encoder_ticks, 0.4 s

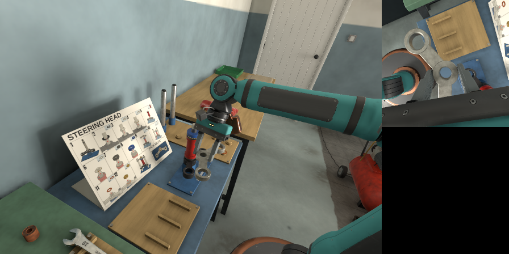R joints -14 -16 113 22 85 85, 454 184 230, -10 36 -93, 96 28 0, 47. Camera 124 575 642, 61 -59 -52, -64 -76 11
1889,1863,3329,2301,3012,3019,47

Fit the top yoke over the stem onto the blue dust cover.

1996,1937,3194,2293,3111,2944,37
